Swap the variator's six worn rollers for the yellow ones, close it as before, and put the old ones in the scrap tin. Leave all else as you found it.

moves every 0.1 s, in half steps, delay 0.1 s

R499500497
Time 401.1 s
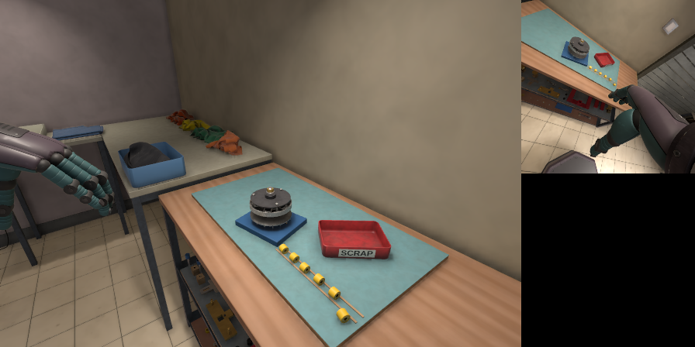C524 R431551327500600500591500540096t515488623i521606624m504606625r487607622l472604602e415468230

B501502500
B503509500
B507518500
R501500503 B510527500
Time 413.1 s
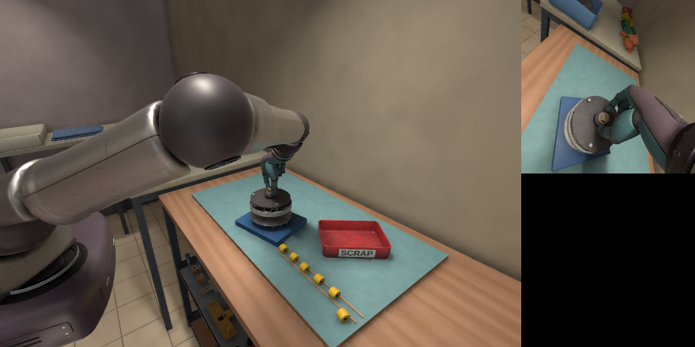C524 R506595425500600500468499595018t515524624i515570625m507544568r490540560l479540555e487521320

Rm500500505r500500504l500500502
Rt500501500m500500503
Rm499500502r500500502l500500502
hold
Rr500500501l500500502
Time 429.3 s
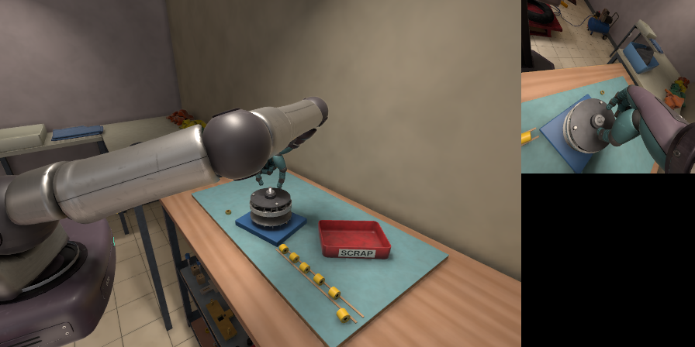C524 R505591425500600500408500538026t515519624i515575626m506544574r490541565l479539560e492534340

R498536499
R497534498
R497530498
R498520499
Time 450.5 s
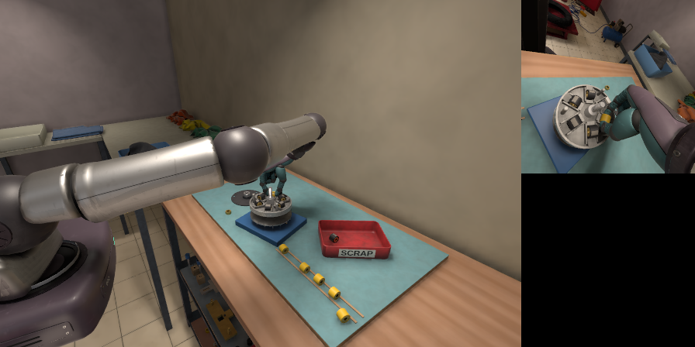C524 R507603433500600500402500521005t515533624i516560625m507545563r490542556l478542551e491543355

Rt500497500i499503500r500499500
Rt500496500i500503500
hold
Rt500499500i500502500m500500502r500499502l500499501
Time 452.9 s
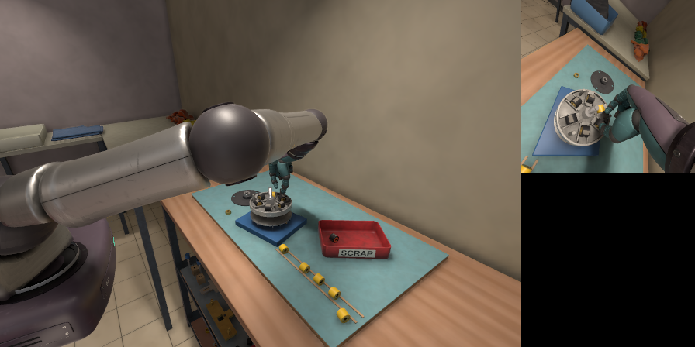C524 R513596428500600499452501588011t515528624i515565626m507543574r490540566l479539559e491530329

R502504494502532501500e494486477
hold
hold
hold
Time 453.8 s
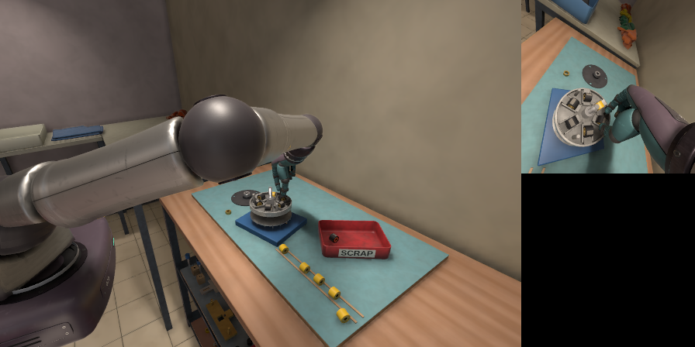C524 R513599427499600500468500595011t515528624i515565626m507543574r490540566l479539559e490528324

R497524501501502498500
hold
R498504499
Rt500504500i501494500
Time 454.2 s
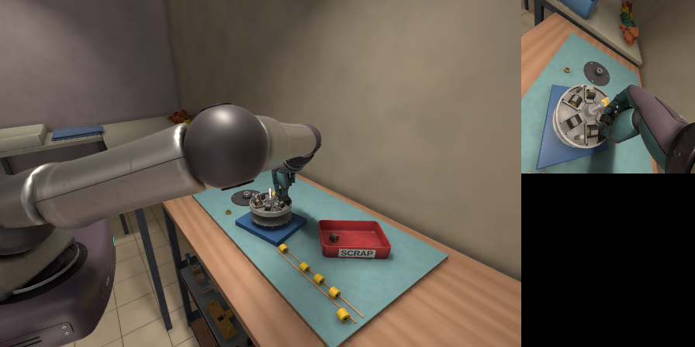C524 R513603428500600500468500595011t515528624i515565626m507543574r490540566l479539559e490530325

hold
Ri501494500
Rt500503500i500499499
Rt500499500i500497499
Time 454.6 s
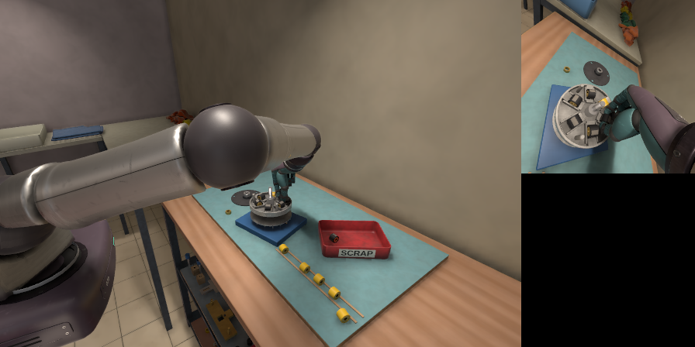C524 R513604428500600500469500595006t515531624i516562626m507543574r490540566l479539559e490530325

Rt501505499i501492498r500500499
Rt501510497i502487496m500500497r500500497l500500498
Rt502514496i503485495
R499496497m500500497r500500497l501500497
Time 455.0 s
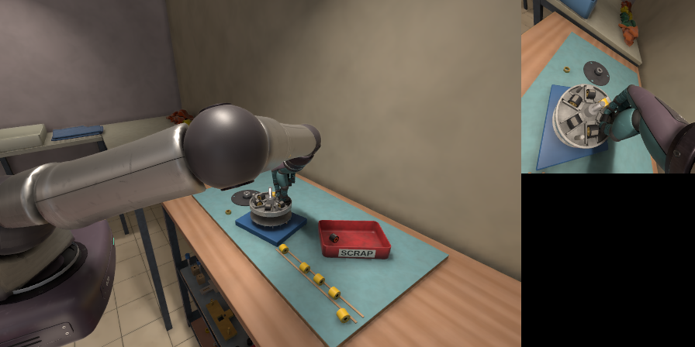C524 R513604428500600500469500595005t515532624i516560625m507543573r490540565l479539559e490530325

R499480497m500500497r500500497
R501460496t501513496m500500497r500500497l501501498
R513448487i501486495m500500497r500500497l500500498
R534450474m500500497r500500497l500500498
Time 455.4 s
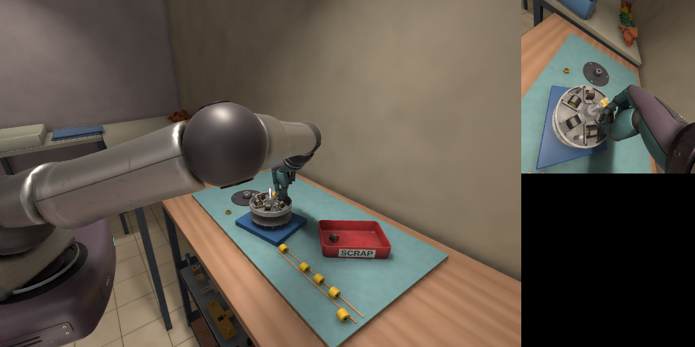C524 R513601428500600500469500595004t515532624i517559625m507543569r490540561l479539556e490528324

R562472457
R584494441m500500497r500501497l500501498e508532484
R599516429500498500500e513546487
R605530423e516554494
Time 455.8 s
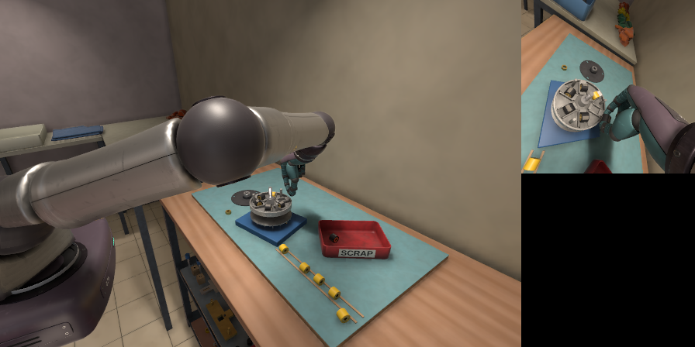C524 R522596422500600500469500595004t515532624i516559625m507544566r491540559l479540553e490528322

R605538423m500501498r499501499l500501499e516556501
R603544424e516560508
R598548428e515562517
R589550434r500501499l500501499
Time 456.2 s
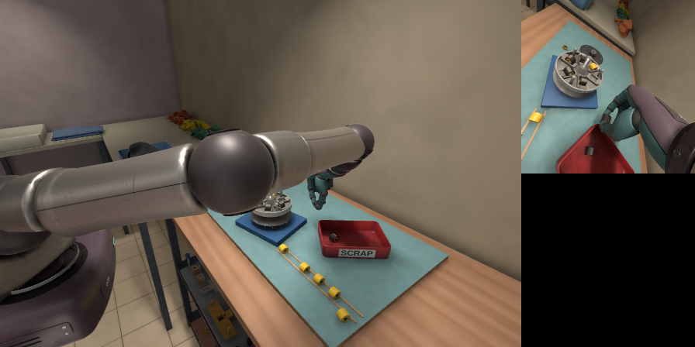C524 R539601410500600501468499595005t515532624i516559625m507544563r490542557l478541552e492537321

R570546448498500499500
R547540464
R526526479
hold
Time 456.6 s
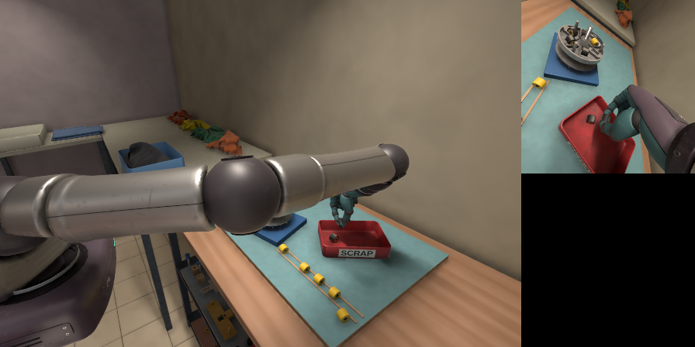C524 R552609401500600500468500595005t515532624i516559625m507545563r490542556l478542551e494546325

hold
hold
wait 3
R499498502
hold
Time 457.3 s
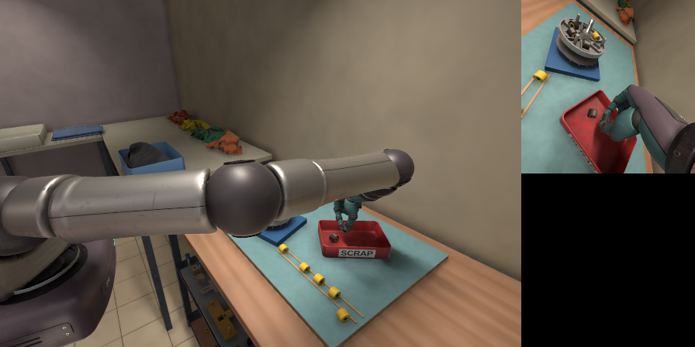C524 R554611399500600500468500595005t515532624i516559625m507545563r490542556l478542551e494547326

hold
R497498501
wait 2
R498510499
R498524499
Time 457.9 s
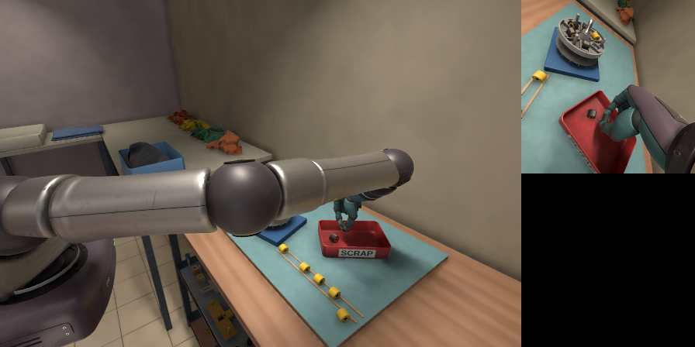C524 R554611400500600500468500595005t515532624i516559625m507545563r490542556l478542551e494547326

R498538499
R498544499
R497542498
R497534498t501510497i502490497
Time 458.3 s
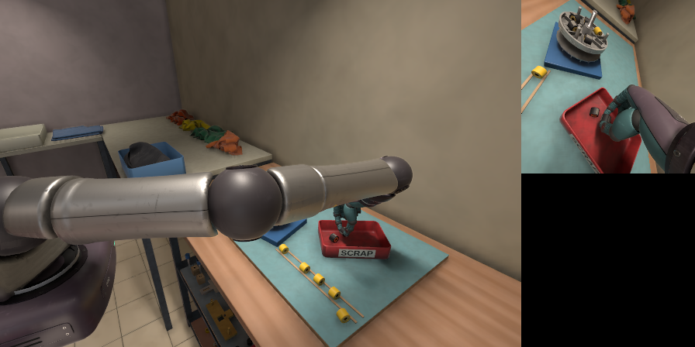C524 R554616400500600500468500595005t515532624i516559625m507545563r490542556l478542551e494550326

R498520499t500503499i500497499
Rt500499500i500501500
Rt500497500i499503500
R497500501t500496500i500504500
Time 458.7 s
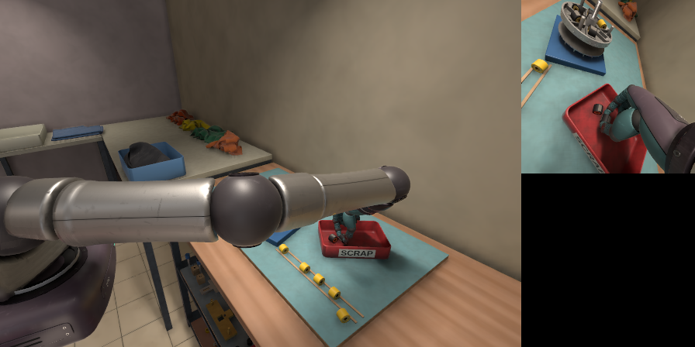C524 R554621400500600500468500595006t515531624i516560625m507545563r490542556l478542551e494552327

hold
Rt500499500i500503500m500500502r500499502l500499501
Rm500497504r500497503l501498505
R498494499i499502500m500499507r500498506l500499503
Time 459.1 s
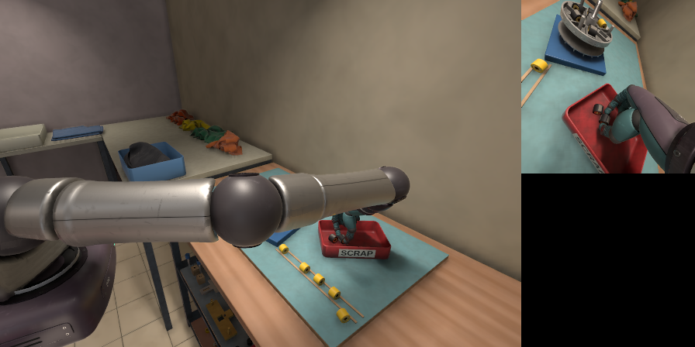C524 R554621400500600500468500595012t515528624i515564625m507545563r490542556l478542551e494552327

R498478499m499500504r500499504l501498506
R492458497500498500500i500501500m499500503r500500503
R468444494500496500500t500499500m500500502r500500502
R437440487500494500500m500500502r500500502l500500502e488448437
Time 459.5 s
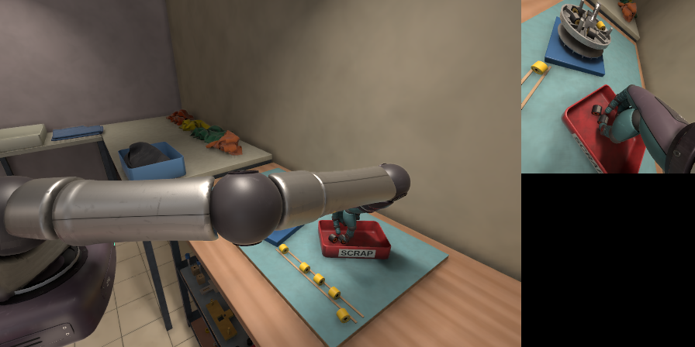C524 R554618400500600500468500595012t515528624i515566626m506543569r490540562l479539557e494551326

R403450480500492500500m500500502r500500502e480446410
R381466474500490500500m500500502r500500502
R367482473500488500500m500500502r500500502
R363496472502488501500m500500502
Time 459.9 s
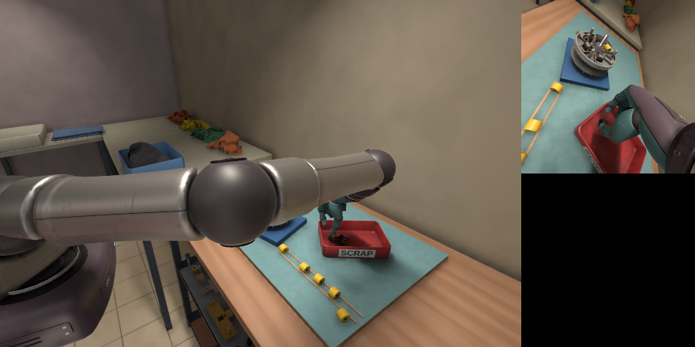C524 R541610397500600500464500593012t515527624i515567626m506543571r490540564l478539559e491542314

R367510473501490503500m500501502
R379522476501490503500e472486436
R407532482499492502500
R438536488500494500500
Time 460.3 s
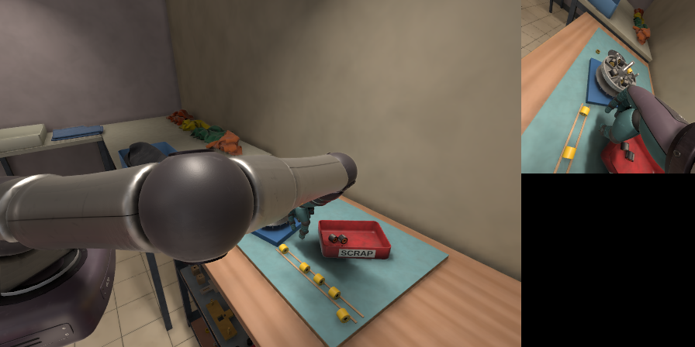C524 R520611393500600500458500591013t515527624i515567626m507543574r490540566l478539559e486535300

R467528495500496500500
R485514497
hold
hold
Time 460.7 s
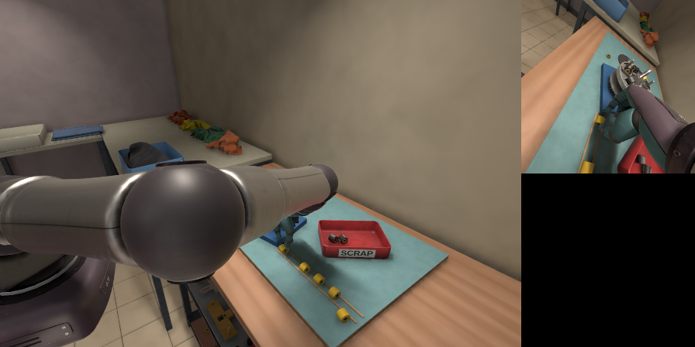C524 R512616392500600500456500590013t515527624i515567626m507543574r490540566l479539559e485536297

hold
R499510497
R501520496500502500500
R501528496
R499528497
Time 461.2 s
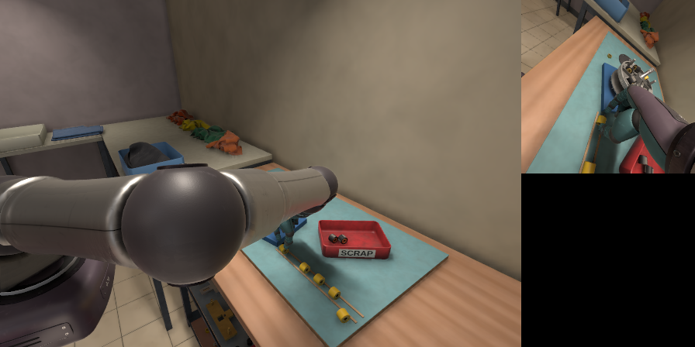C524 R512617391500600500456500590013t515527624i515567626m507543574r490540566l479539559e485537297

R498520499
hold
hold
Rt500504500i500495500
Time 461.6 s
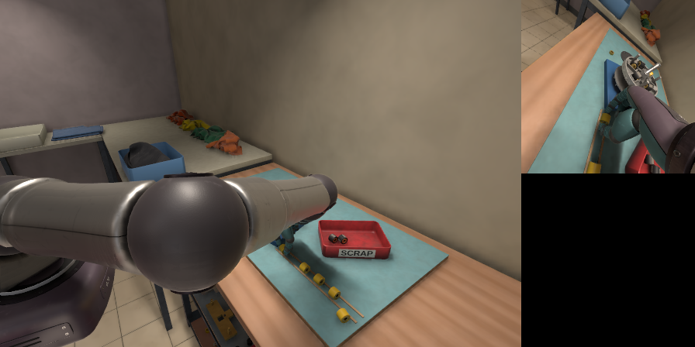C524 R512621391500600500456500590012t515527624i515566625m507543574r490540566l479539559e485539297

hold
Ri500495500
Rt500503500i500494500
Rt500503500
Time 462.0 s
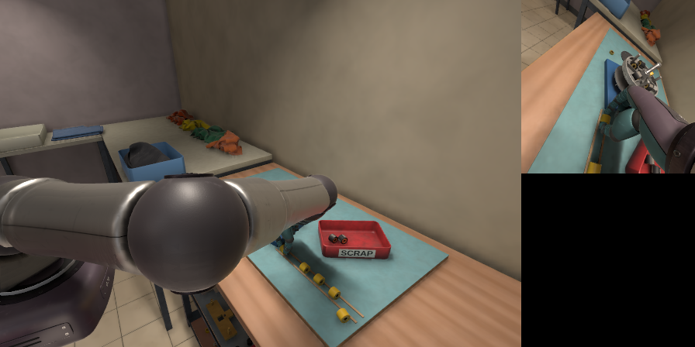C524 R512621391500600500456500590007t515531624i515562626m507543574r490540566l479539559e485539297

Rt501500500i500498499
R498500499t501505498i501493497m500500499r500500499
Rt501511497i502489496m500500497r500500497l501500497
R498496499t501515495i502487495
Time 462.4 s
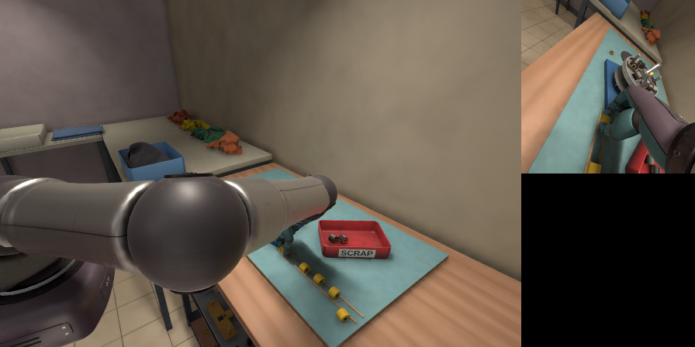C524 R512621391500600500456500590006t515530624i516559625m507544574r490540565l479539559e485539297

R497480501t501514496m500500497r500500497
R497460501500502500500i502487496m500500497r500500497l501500498
R498432506500504500500m500500497l500500498
R499410516500506500500m500500497r500500497l500500498
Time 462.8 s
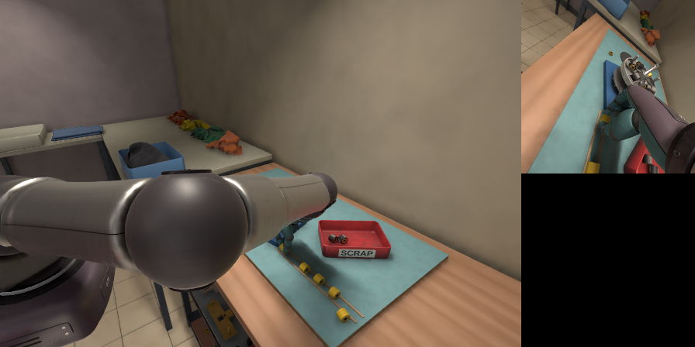C524 R512619391500600500457500590005t515532624i516559625m507544570r490540562l479539556e485537297

R500394533500506500500m500500497r500500497l500500498
R499392552500508500500e496448531
R499402574500508500500m500500497r500501498l500501498
R499418593500508500500
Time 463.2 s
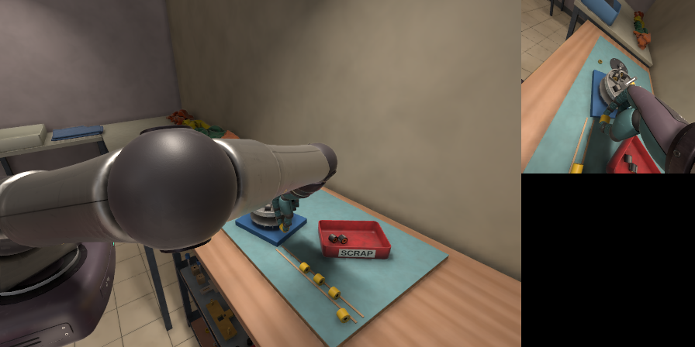C524 R512603396500600500460500592005t515532624i516559625m507544567r490540559l479539553e483528299

R500440610500508500500m500500497
R501462618500508500500m500501498r499501499l500501499
R503488616500508500500
R500510605501508498500
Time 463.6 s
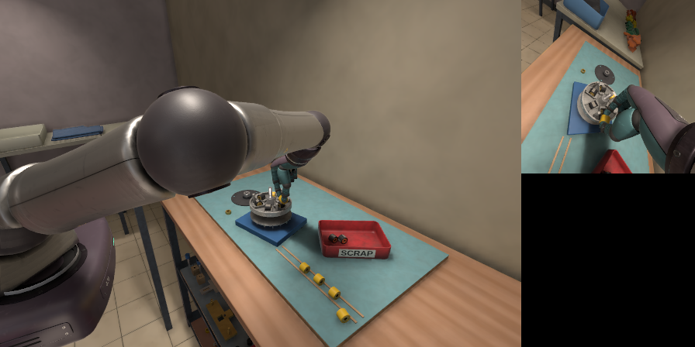C524 R513592412500600499464501593005t515532624i516559625m507544564r490541557l479541552e486523312

R499526578r500502499l500501499
R500534548501506498500
R500526522
hold
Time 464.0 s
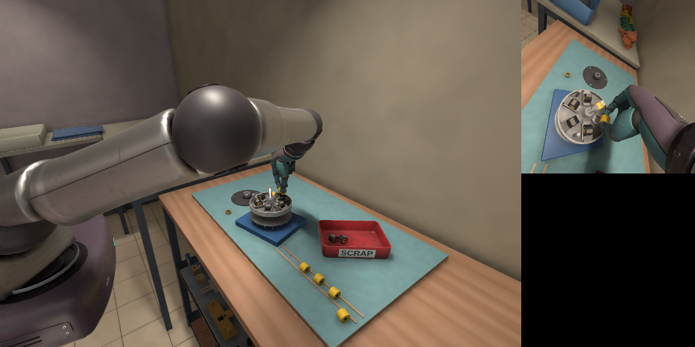C524 R513595427500600499467501595005t515532624i516559625m507545563r490542556l478542551e489525324

hold
hold
hold
R496506499502502501500
R496512499502506501500
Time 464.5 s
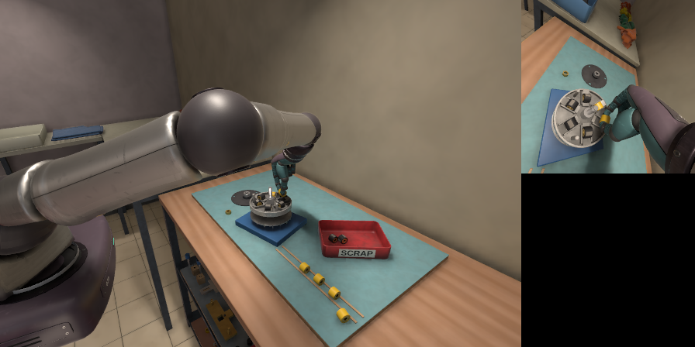C524 R513597428500600499469501595005t515532624i516559625m507545563r490543556l478542551e489525325

R496518499e504512498
R498520499e506516499
R498522499
R498520499
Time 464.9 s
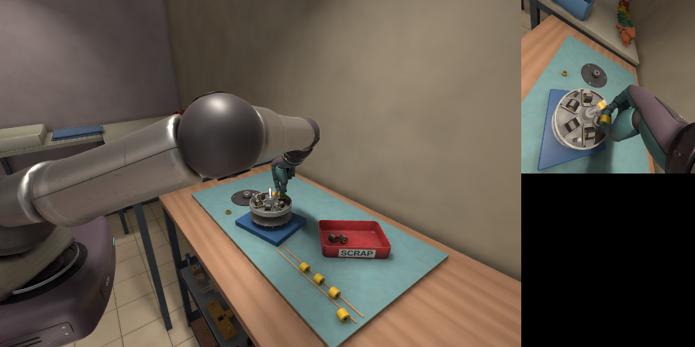C524 R513600428499600500471500596005t515532624i516559625m507545563r490543556l478542551e489527324

R498514499
hold
hold
hold
